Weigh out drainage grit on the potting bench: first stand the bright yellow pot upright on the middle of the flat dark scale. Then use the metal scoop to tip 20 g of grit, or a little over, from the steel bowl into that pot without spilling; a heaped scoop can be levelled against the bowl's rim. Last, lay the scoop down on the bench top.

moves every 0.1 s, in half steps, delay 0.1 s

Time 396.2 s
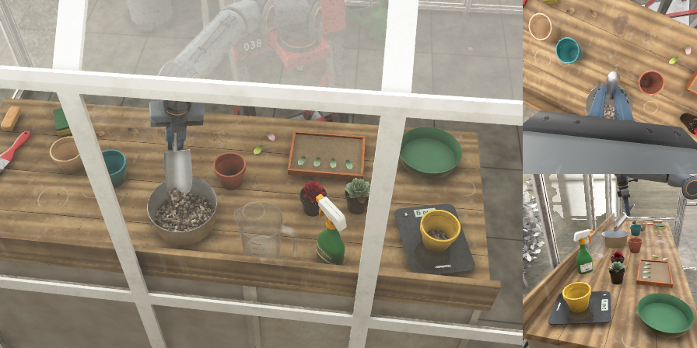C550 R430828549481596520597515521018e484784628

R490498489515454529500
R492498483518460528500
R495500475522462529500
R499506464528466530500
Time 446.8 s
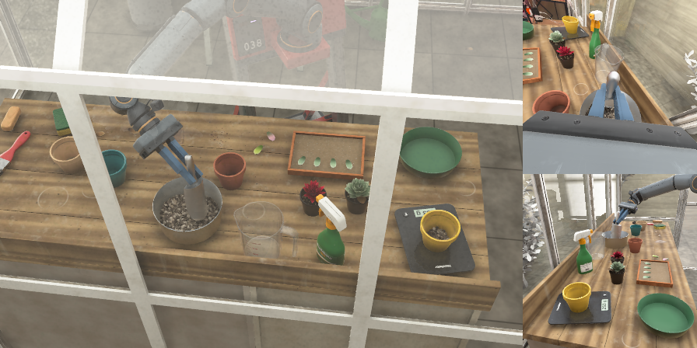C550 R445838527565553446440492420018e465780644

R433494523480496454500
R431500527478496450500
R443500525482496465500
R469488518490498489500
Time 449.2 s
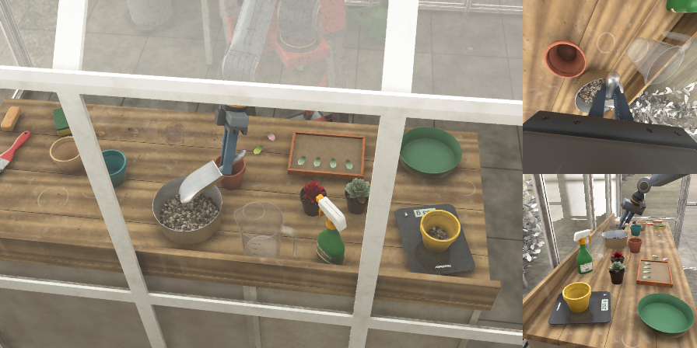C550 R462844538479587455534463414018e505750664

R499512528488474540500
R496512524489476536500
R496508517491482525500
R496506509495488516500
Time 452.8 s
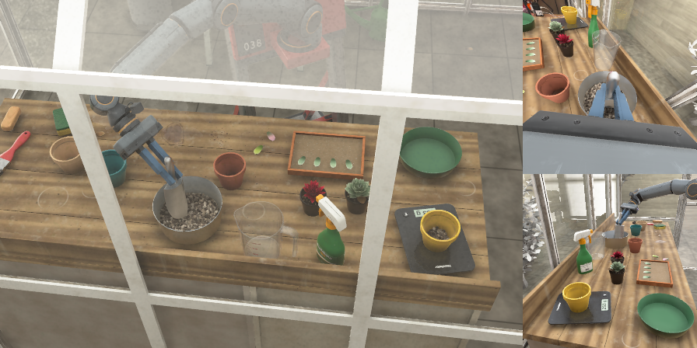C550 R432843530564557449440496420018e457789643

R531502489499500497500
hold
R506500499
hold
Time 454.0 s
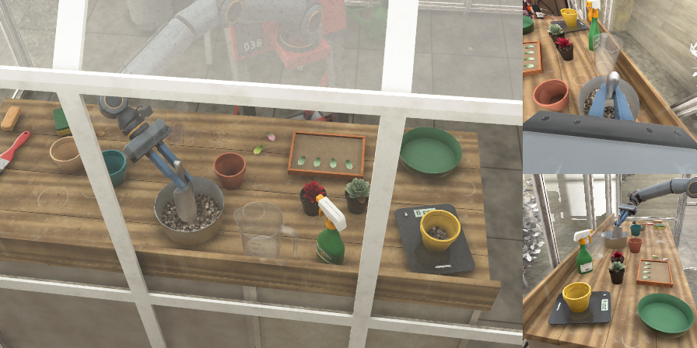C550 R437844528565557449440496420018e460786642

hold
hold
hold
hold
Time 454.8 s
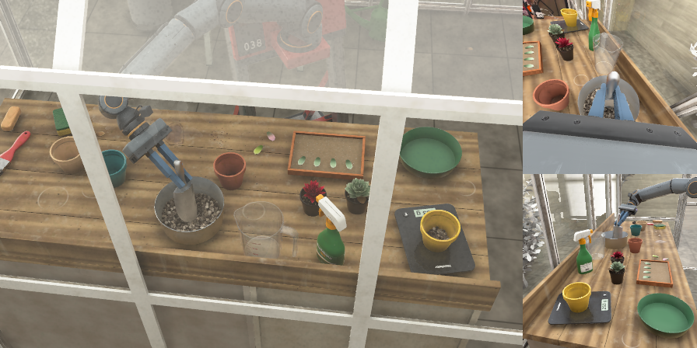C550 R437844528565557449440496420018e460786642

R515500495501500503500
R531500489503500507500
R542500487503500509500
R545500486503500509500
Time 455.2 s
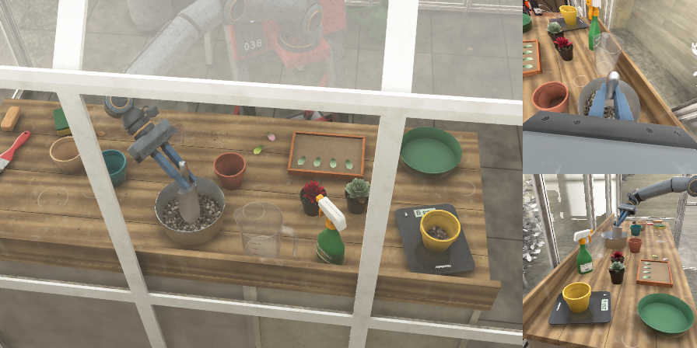C550 R440844527563559449440495420018e463784642

R547498485504500512500
R547498485504500512500
R529488495498500503500
R507476504490498489500
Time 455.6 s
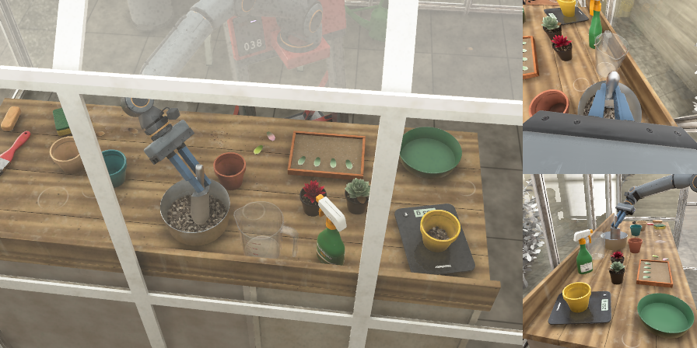C550 R450844524557566451441492420018e470778642

R480468513485498476500
R461470520482496465500
R442478527479494455500
R428490530478494453500
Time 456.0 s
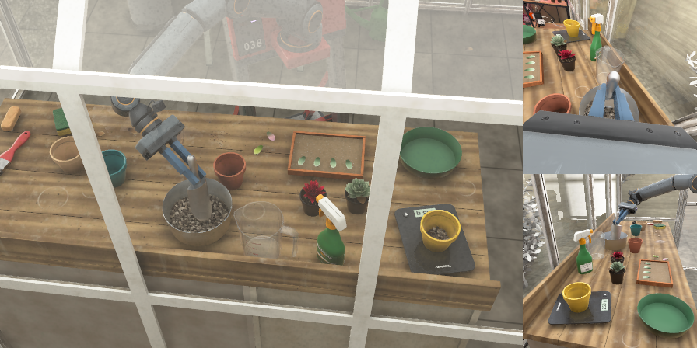C550 R446837527569548446441494420018e466780643

R428496530480496456500
R440494526485496469500
R481482514493500503500
R521470504504506538500
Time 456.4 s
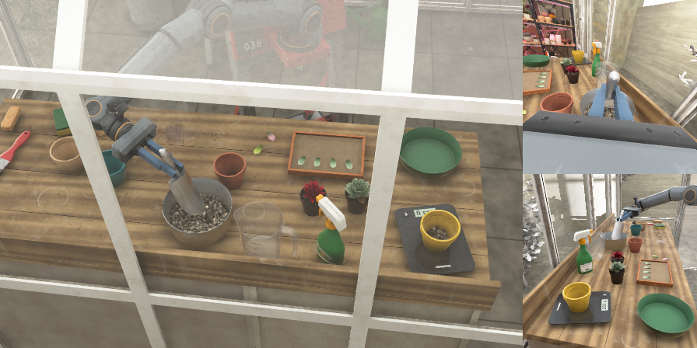C550 R433836532580522444443500418018e450797643

R544464502510508554500
R545474500511510557500
R546482499511510557500
R545488496511508557500
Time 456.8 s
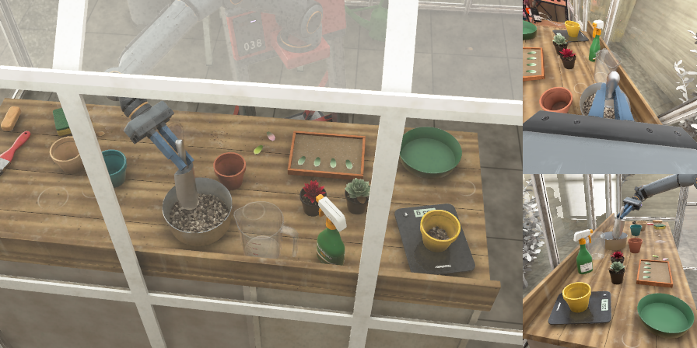C550 R439831533565549442441484421018e464776649

R547498494512500555500
R549504494510490554500
R551510495507486555500
R549518498505484555500
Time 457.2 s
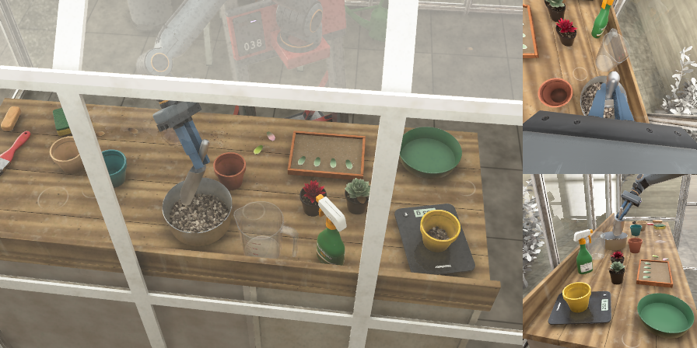C550 R450830532539575446451467419018e482761655

R546524503503484554500
R542530508503482554500
R534526510505478551500
R527520510507472548500
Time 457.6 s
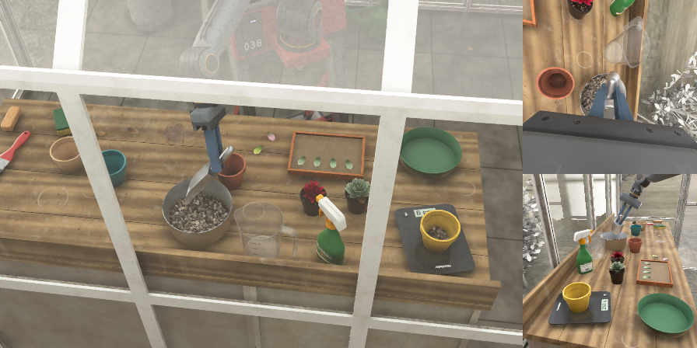C550 R459836533512587452478455414018e496754660

R517518511508470546500
R512520515508468546500
R506520520506466547500
R503520525501466546500
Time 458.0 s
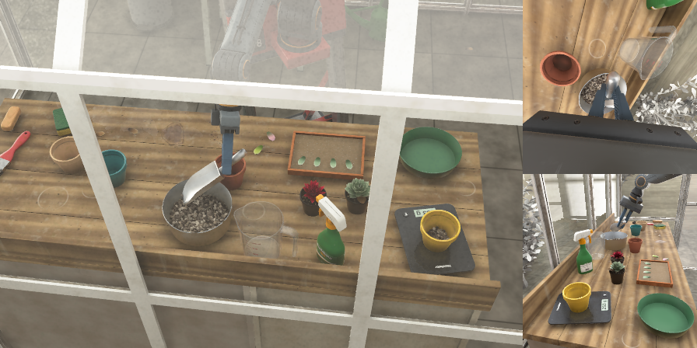C550 R463841536488589457518459411018e503751662

R502518527496470547500
R500518529491470547500
R499512528489472538500
R495510523489478531500
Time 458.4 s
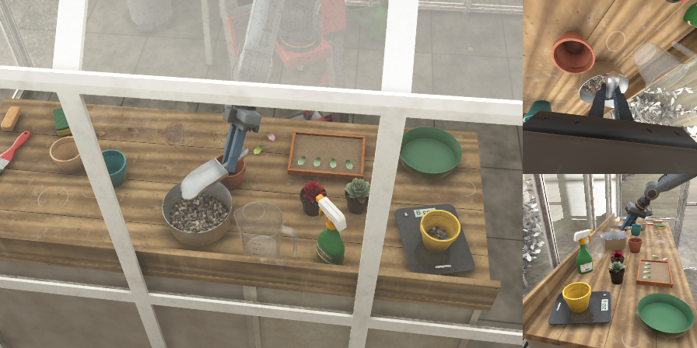C550 R463845541471581450548467419018e509747670

R495508516490484522500
R496506509493488515500
R497502505497494508500
hold
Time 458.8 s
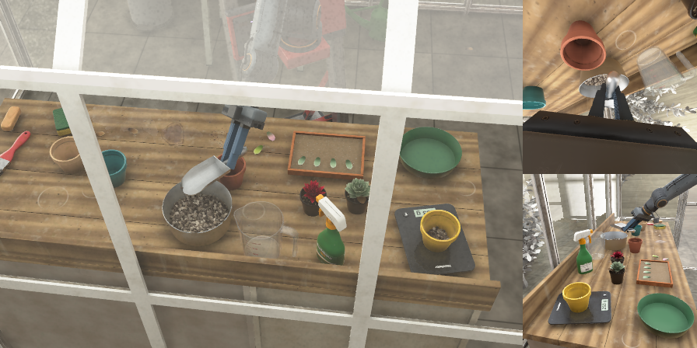C550 R462847545465571440564471429018e510745676

hold
hold
hold
R500498500499500502500
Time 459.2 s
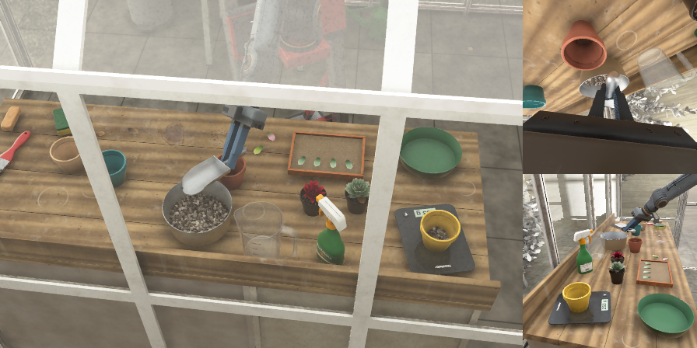C550 R462847545464571440564472429018e510745676

R494500498
R479500496502496501500
R461502494503492502500
R448502492507488504500
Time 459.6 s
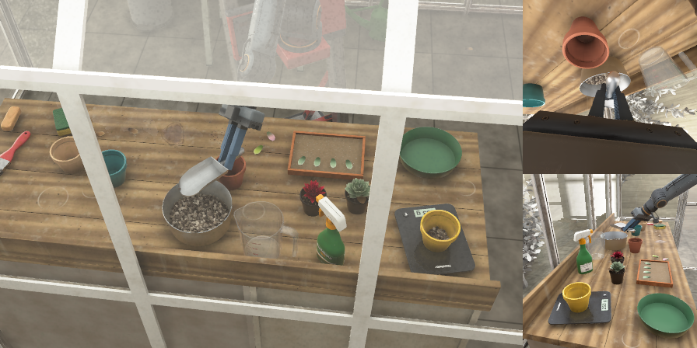C550 R460847544465571440565473429018e510745675

R438502489507488504500
R429502488507488507500
R427502488507486507500
R423504486507484507500
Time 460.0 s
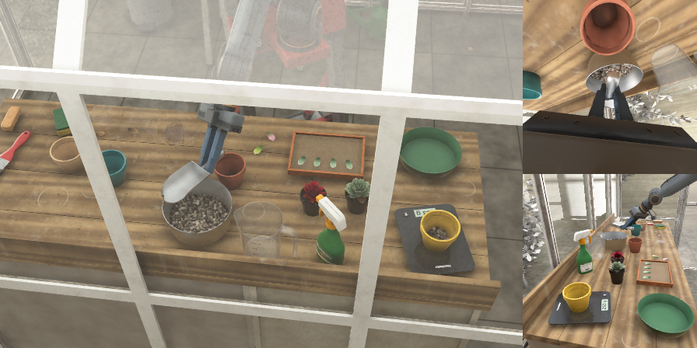C550 R446848542468574441573479435018e504747671

R413506484509484508500
R405506481511482509500
R399508480511480509500
R400508478510480511500
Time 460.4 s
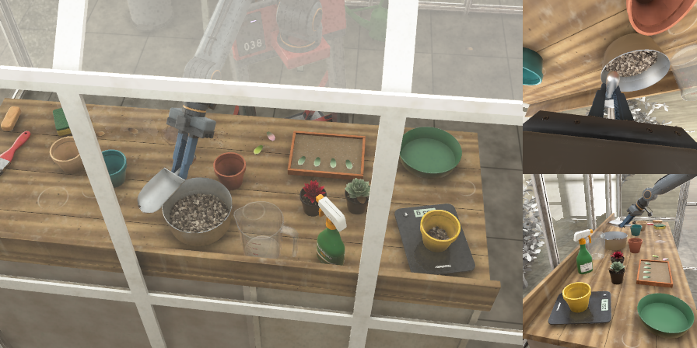C550 R427850538473577442582487444018e495752664

R403514478509480513500
R406522480507482512500
R415536481506484509500
R436552485505488508500
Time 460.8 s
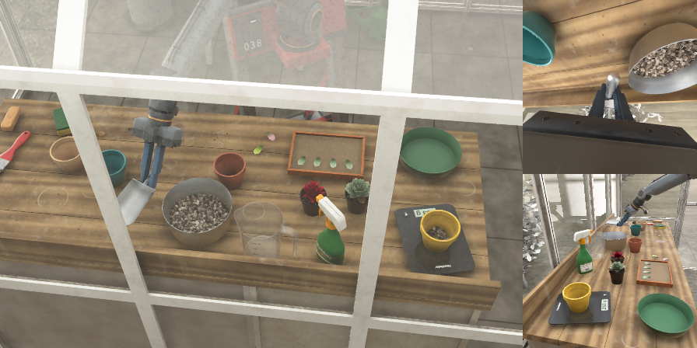C550 R409853534476579444589495455018e483761655

R455568488503492507500
R475576494498496506500
R489574498
R496568502
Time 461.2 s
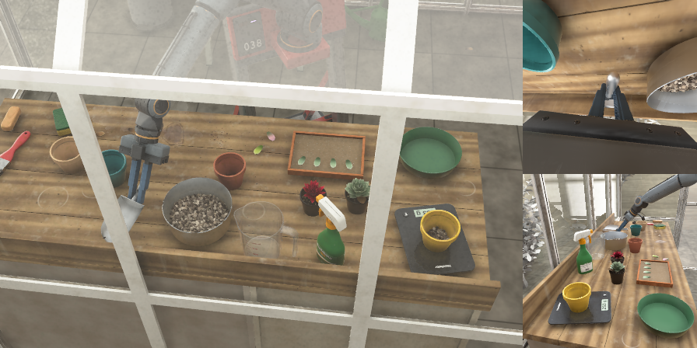C550 R399866531476579444592500462018e474770648

R499556502
R502538501
R502522501
R502508501
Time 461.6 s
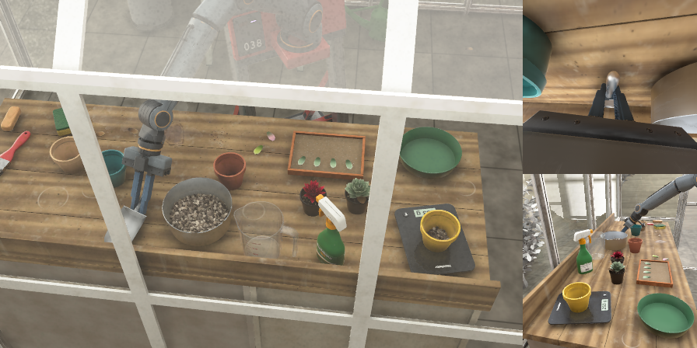C550 R398879531476579443592500462018e472774645

hold
hold
hold
hold
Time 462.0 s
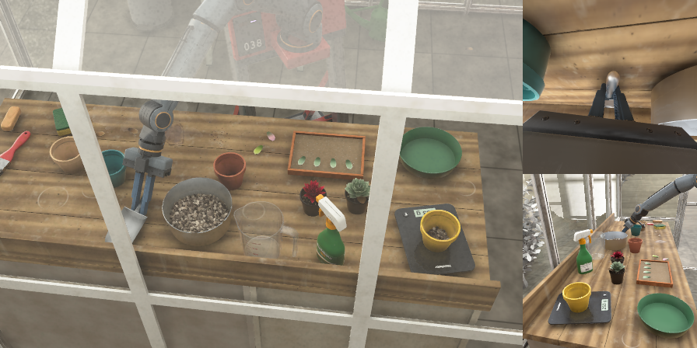C550 R398880531476579443592500462018e471774645

R500498500500498500534
hold
hold
hold
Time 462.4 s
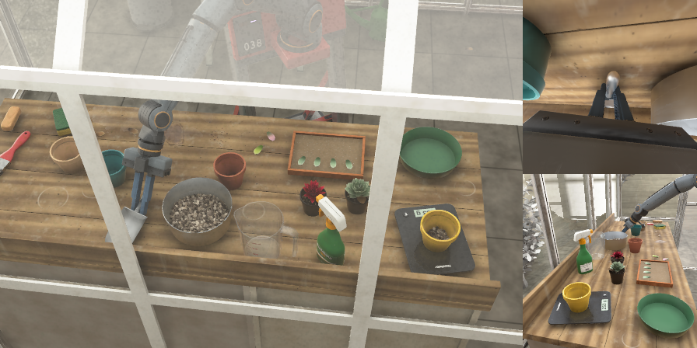C550 R398880531477579443593500462018e471774645

hold
R500500500
hold
hold
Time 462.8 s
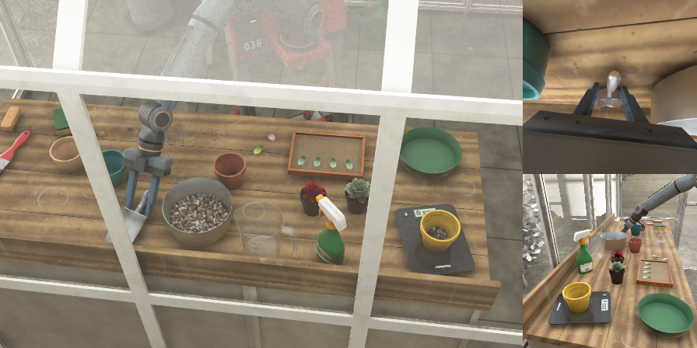C550 R398880531477579443593500462052e471774645

R501494503
R505480510
R509462523
R514442533
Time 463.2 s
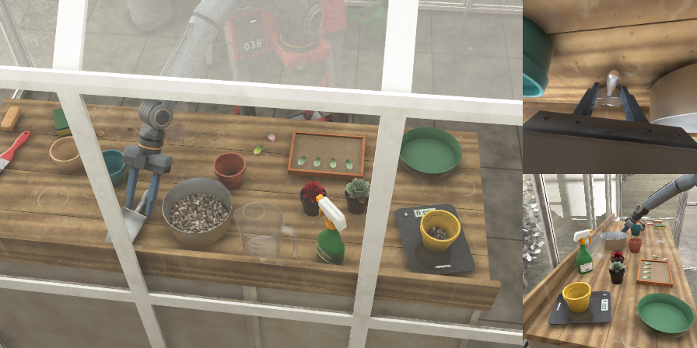C550 R399878532477579443593500462052e472773646

R518430542
R518418545501500498500
R516412541504500498500
R515406536509500497500
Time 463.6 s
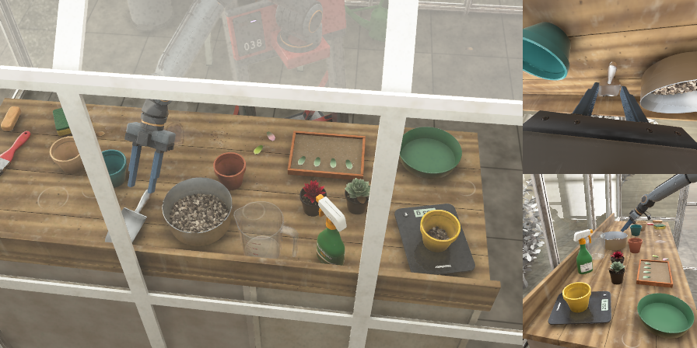C550 R403862541477579443593500462052e478763655

R514404530513500494500
R511406524513500494500
R507418519513500494500
R504438512510500495500
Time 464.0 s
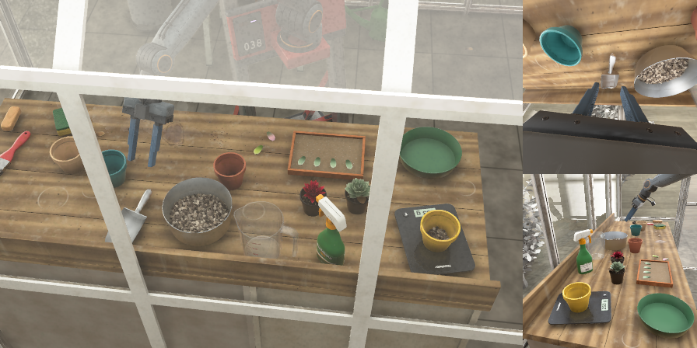C550 R405841548479584450593500462052e483757662

R502462508507500497500
R502482504
hold
hold
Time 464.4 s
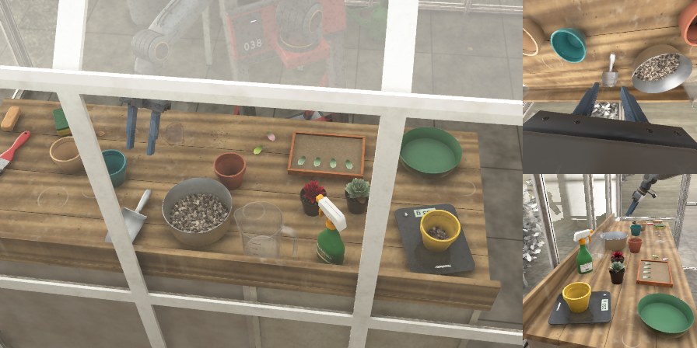C550 R406834549481587454593500462052e484756663

hold
hold
hold
hold
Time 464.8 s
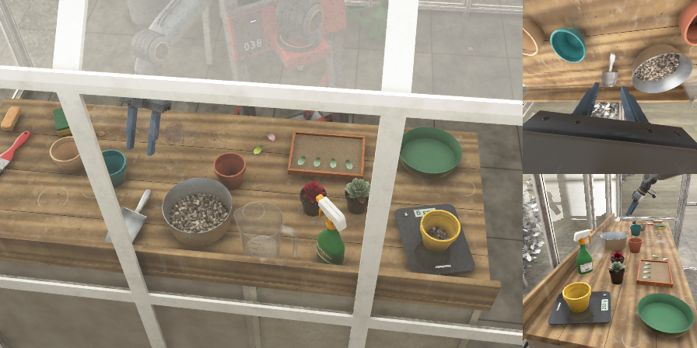C550 R406834549481587454593500462052e484756663

hold
hold
hold
hold
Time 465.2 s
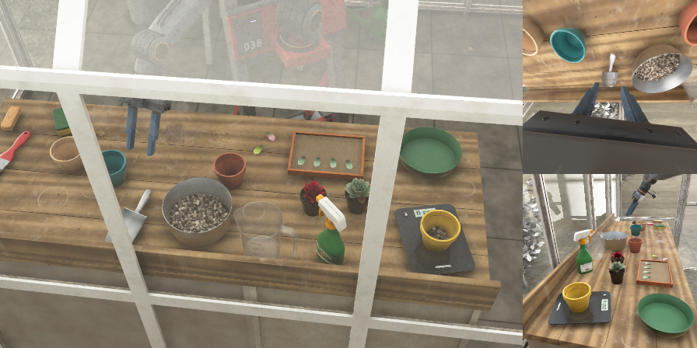C550 R406834549481587454593500462052e484756663

done
